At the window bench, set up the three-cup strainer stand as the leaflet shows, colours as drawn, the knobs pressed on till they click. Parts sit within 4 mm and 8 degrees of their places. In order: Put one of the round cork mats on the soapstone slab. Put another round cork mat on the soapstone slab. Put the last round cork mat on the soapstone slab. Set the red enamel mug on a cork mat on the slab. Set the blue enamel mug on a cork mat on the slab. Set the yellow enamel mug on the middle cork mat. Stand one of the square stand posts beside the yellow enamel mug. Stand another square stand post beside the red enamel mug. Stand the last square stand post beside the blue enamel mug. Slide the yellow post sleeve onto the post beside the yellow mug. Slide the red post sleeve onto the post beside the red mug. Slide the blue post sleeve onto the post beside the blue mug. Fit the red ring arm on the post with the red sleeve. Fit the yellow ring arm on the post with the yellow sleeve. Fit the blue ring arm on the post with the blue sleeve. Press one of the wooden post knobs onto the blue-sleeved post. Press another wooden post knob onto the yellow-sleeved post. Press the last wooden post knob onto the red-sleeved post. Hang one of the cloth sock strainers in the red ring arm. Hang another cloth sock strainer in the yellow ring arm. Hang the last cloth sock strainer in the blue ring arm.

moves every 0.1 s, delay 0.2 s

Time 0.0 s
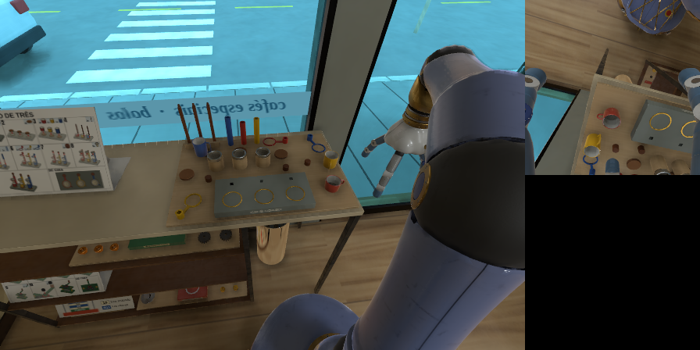C546 R578599349500600501401500513142t500418647i571541647m429541647e542535275

hold
R500497500
R500490500e500491500
R500482500e500482500
R500477500e500478500
R500476500e500479500
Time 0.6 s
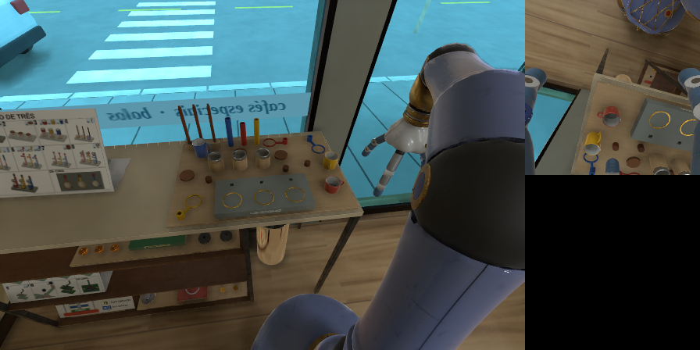C546 R578599349500600501401500513142t500418647i571541647m429541647e542536275

R500478500e500479500
R500485500e500479500
R500493500
hold
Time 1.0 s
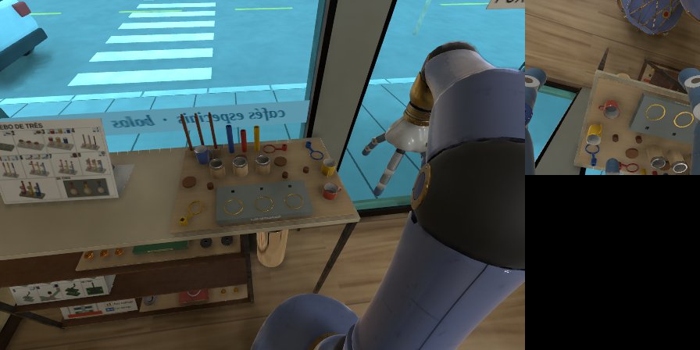C546 R578598349500600501401500513142t500418647i571541647m429541647e542536275

R500500500
hold
hold
B502502501
B507508506
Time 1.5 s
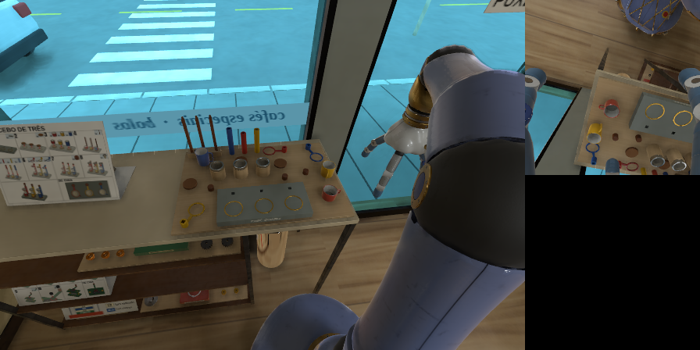C546 R578599349500600501401500513142t500418647i571541647m429541647e542535275

B515516512
B523525518
B529532523
B534538527
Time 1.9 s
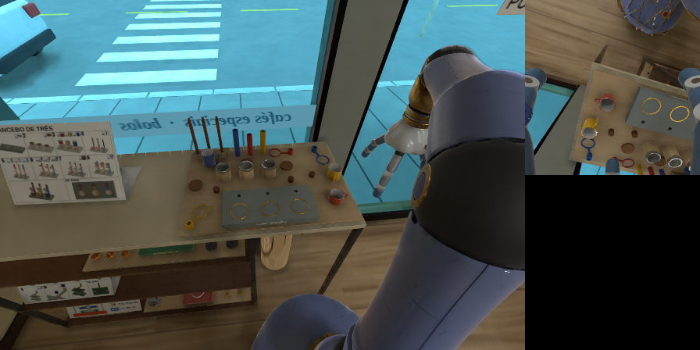C546 R578599349500600501401500513142t500418647i571541647m429541647e544535274

B538543530
B541545532
B541546532
B540545532
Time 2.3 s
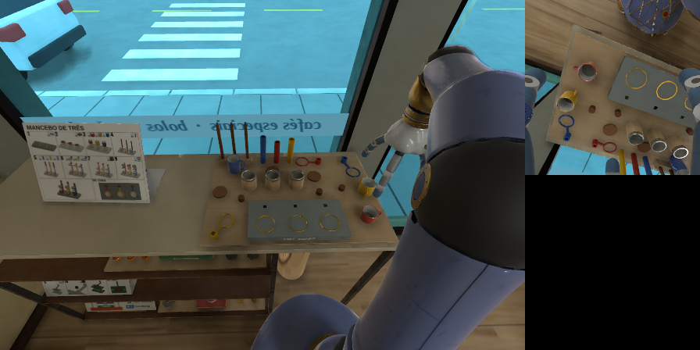C546 R578599349500600501401500513142t500418647i571541647m429541647e545535272

B537542530
B533537526
B527530521
B521522516
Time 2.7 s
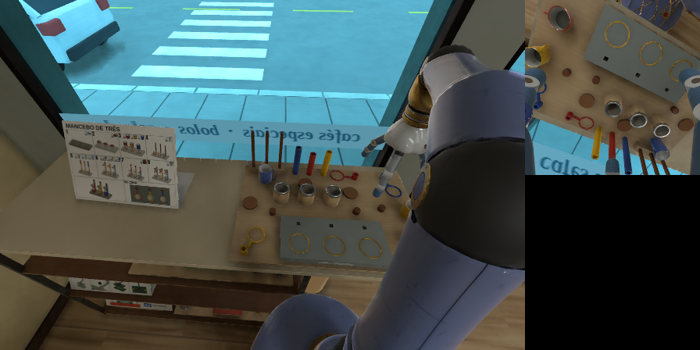C546 R578599349500600500401500513142t500418647i571541647m429541647e545535272

B513514510
hold
hold
hold
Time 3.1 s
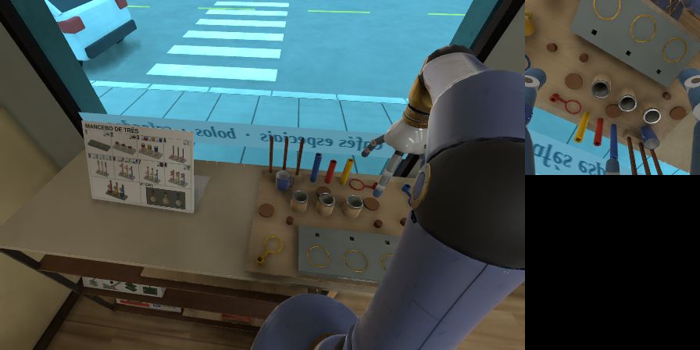C546 R578599349500600500401500513142t500418647i571541647m429541647e543535274

hold
hold
hold
hold
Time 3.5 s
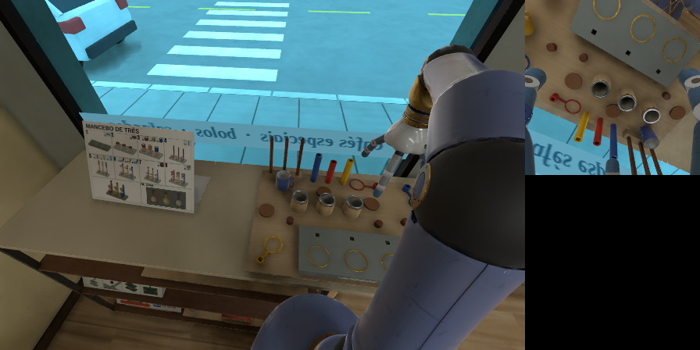C546 R578599349500600501401500513142t500418647i571541647m429541647e543535275

hold
R502498502500503500500t500503500i497498500m503499500
R505497505500506500500t500509500i493496500m507496500
R509505510500511500500t500512500i490494500m510494500
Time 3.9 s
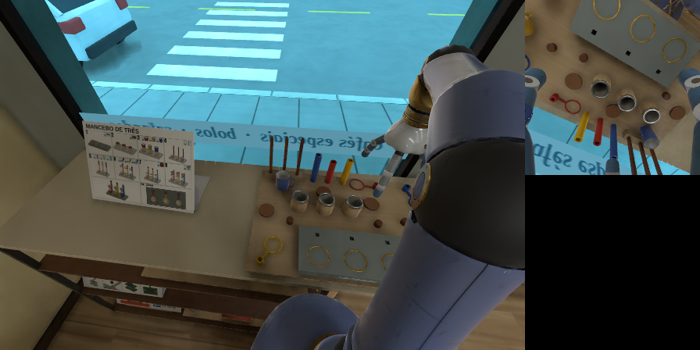C546 R578599349500600501401500513142t500418647i571541647m429541647e542535275

R512515515500517500500t500510500i491495500m509494500
R517523520500524500500t500508500i491495500m509495500
R521528523500528500500t500506500i491495500m509495500
R523531525501530500500t500505500i491495500m509495500
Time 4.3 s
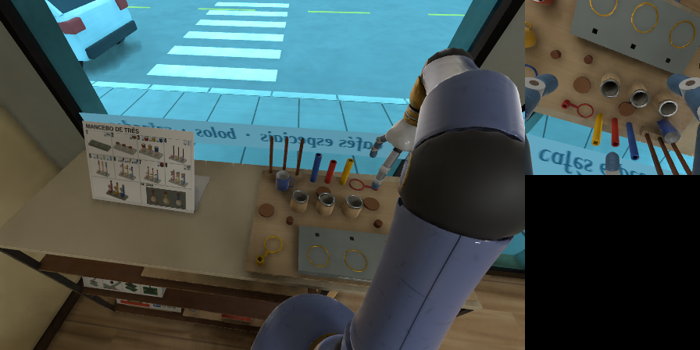C546 R582603354500600500406500534122t500431647i560534647m440534647e543537281

R524532526501531499500t500505500i491495500m509495500
R523535526501532499500t500507500i491495500m509495500
R522539526501531499500t500508500i491494500m509494500
R520542523501527499500t500508500i490494500m510494500
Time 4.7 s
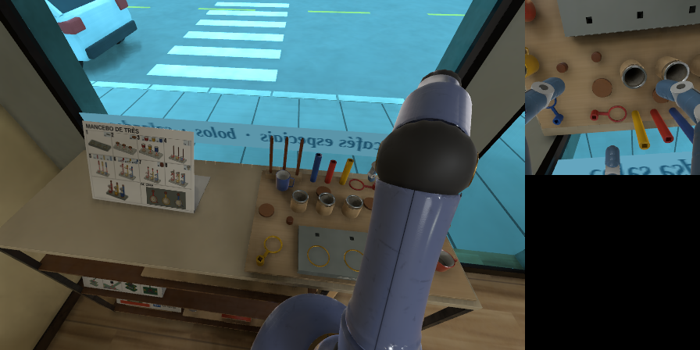C546 R593619366500600500435500576098t500439647i548528647m452528647e546547301

R517546519501523500500t500508500i496498500m504498500e506526529
R513549514501517500500t500508500i496498500m504498500e505525525
R510551511501512499500t500508500i497499500m503499500e504522520
R506550506501507499500t500500499i498499499m502499499e503519516
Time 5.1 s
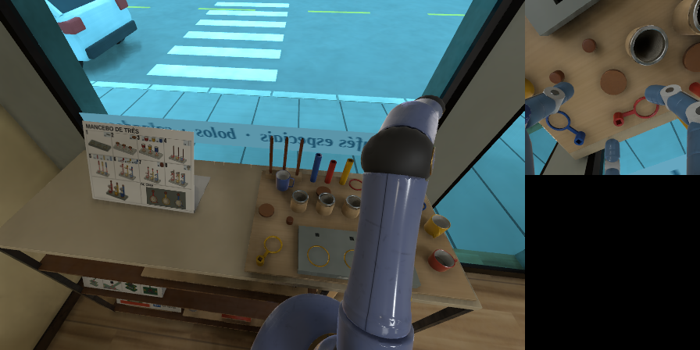C546 R600639375500600499465500594080t500449647i540523647m460523647e550559314

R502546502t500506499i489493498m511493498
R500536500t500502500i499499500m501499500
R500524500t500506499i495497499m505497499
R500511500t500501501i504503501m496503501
